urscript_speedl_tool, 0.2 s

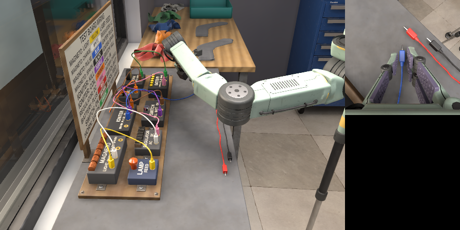R 99 561 1140, 40 84 37, 69 -1 -72, 18. Base. Camera 594, -1 52 85, 100 2 0

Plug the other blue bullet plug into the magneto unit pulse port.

speedl(in_tool([-0.015, 0.000, 0.024, 0.00, 0.00, 0.00]), a=5)
rq_move(217)
set_base([0.000, 0.000, 0.00])
